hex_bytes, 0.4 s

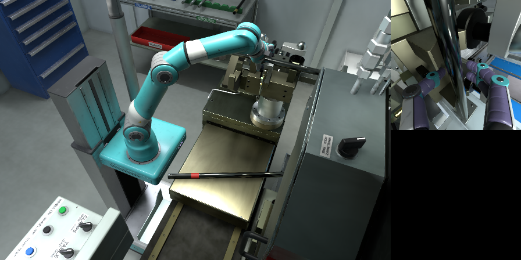R 253 606 851, 48 70 52, 38 -71 60, 30, tips 0 -23 122, 10 21 123, -10 22 123. Camera 949, -1 76 65, 100 1 0

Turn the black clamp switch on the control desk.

80C7F67738007FE802AE68007DD7FF80081B7FF80081780A
